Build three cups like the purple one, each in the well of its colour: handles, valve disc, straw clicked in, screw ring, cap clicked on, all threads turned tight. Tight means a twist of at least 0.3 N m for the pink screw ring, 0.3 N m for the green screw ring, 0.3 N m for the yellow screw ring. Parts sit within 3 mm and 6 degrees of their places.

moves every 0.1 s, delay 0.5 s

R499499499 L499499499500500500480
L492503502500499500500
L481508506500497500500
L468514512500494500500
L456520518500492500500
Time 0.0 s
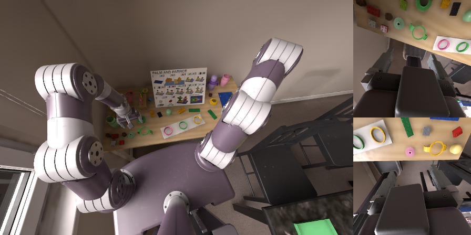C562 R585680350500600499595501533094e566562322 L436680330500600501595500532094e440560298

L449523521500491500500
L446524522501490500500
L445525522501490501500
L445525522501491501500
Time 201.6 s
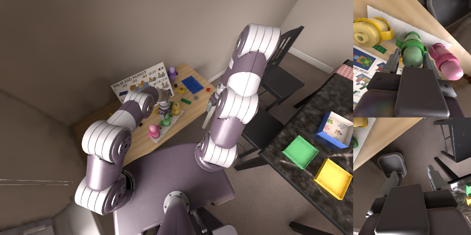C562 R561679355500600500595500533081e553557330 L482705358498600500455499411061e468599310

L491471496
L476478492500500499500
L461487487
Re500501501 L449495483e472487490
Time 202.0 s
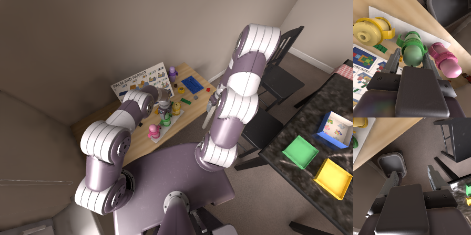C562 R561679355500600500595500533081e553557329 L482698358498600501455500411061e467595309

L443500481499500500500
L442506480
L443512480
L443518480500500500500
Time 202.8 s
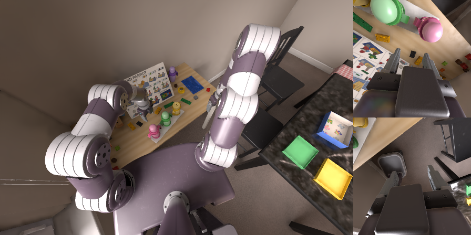C562 R561679355500600500595500533081e553557330 L446694346500600500455500411061e448582303

L469512489
L483506494
hold
hold
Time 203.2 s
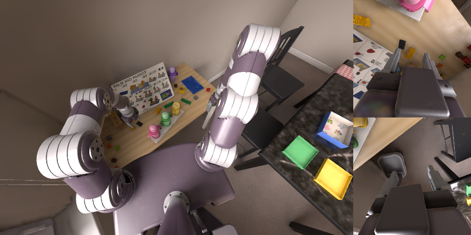C562 R561679355500600500595500533081e553557330 L424703339501600500455500411061e434587302

L500500499500500500500
hold
hold
B501499500
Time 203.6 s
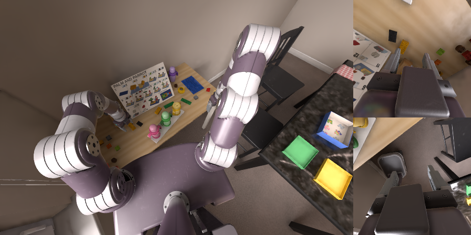C562 R561679355500600500595500533081e553557330 L418705337500600500455500411061e429589301

B505495500
B513486500
B523475499
B531465499
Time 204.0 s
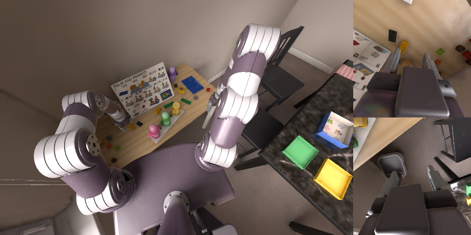C562 R561679355500600500595500533081e553557330 L418705337500600500455500411061e429589301

B537459498
B541456498
B542455498
B540456499
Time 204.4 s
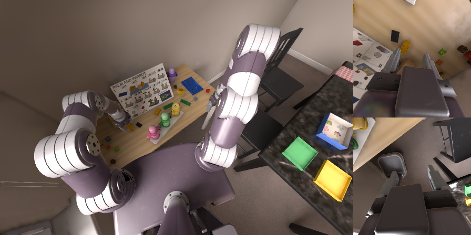C562 R562679356500600500595500533081e553557330 L418705339500600501455501411061e429589302

B536460499
B530467499
B522476499
B512487500
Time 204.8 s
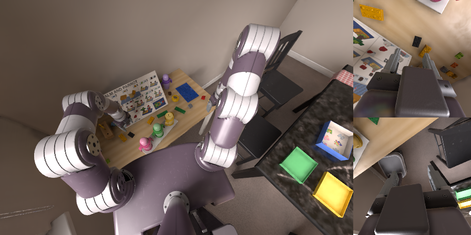C563 R561680355500600500595500533081e551557326 L417705337500600500455500411061e427589298

hold
hold
hold
hold
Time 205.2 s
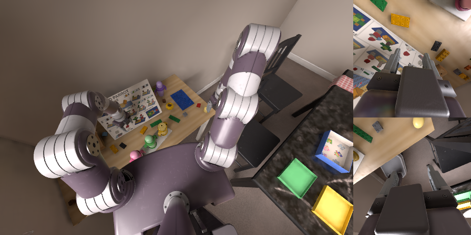C563 R560680354500600499595501533081e551557326 L417705336500600500455500411061e427589298

hold
hold
hold
hold
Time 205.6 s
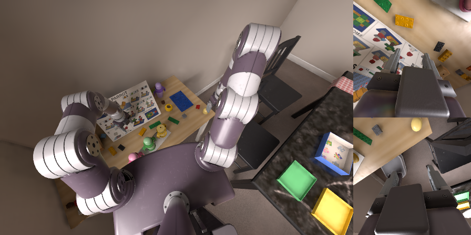C562 R561679355500600500595500533081e554557331 L418705338500600500455500411061e429589303

L488493494500497500469
L476487491500494500500
L463480488500490500500
L454476484500487500500
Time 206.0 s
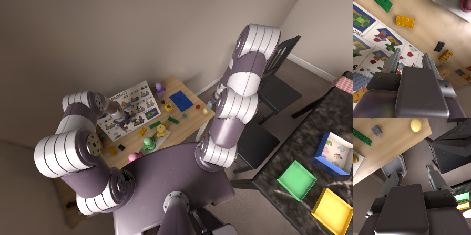C563 R561680355500600500595500533081e553557329 L418705337500600500455500411061e428589301

L449473481500486500500
L447472480500485500500
L446473480500485500500
L445477480499485501500
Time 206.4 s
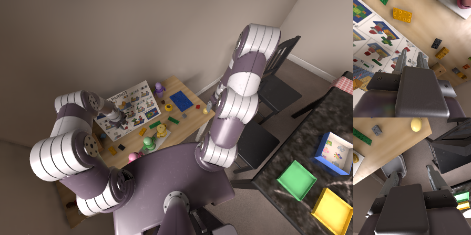C562 R561679355500600500595500533081e553557330 L406699333500600500465500406030e424585298

L447489481499485501500
L449502482499486501500
L452517483500487501500
L456528484500488501500
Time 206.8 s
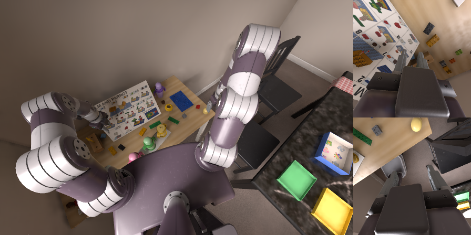C562 R561679355500600500595500533081e554557330 L387689326501600501484501401030e413579290

L464528487500490501500
L475521490500493501500
L487511494500496501500
hold
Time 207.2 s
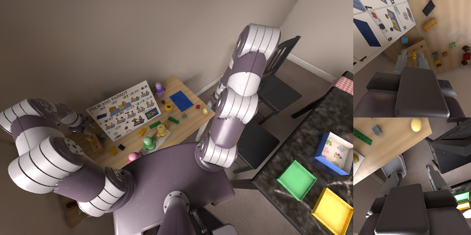C562 R561679355500600500595500533081e554557330 L363691318501600501507500400030e401583286

hold
L501499500
hold
hold
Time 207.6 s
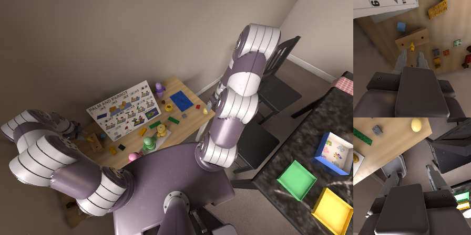C562 R561679355500600500595500533081e554557330 L354699315501600500516500401030e394593284

L501499500
hold
L501499500
hold
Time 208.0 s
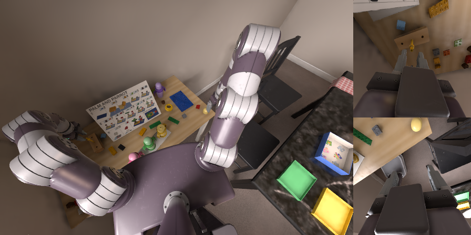C562 R561679355500600500595500533081e554557330 L353699315500600500516500401030e393593285

hold
hold
L501509499
L502519500
L501523500
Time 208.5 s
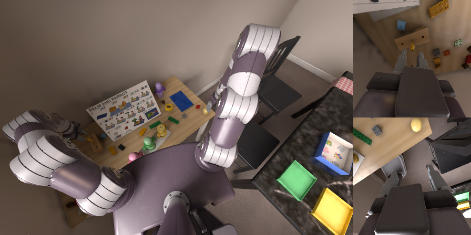C562 R561679355500600500595500533081e554557330 L354699315500600500516500401030e393593285

L501521499500500500500
L501512499
L501503499
hold
L501499499500500500470
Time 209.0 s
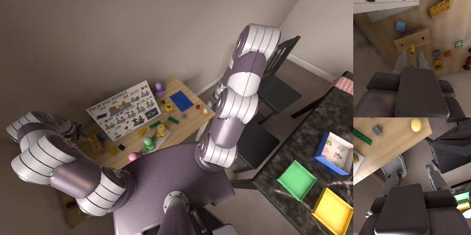C562 R561679355500600500595500533081e554557330 L354704316500600500516500401030e392598286

L500499499
hold
hold
hold
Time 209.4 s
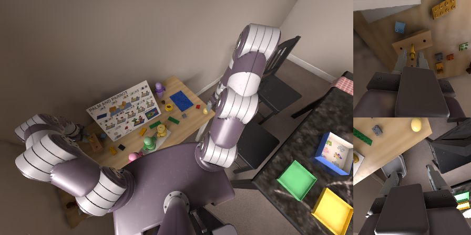C562 R561679355500600500595500533081e554557330 L354709315500600500516500401030e392601286

hold
hold
L501485499
L501471500
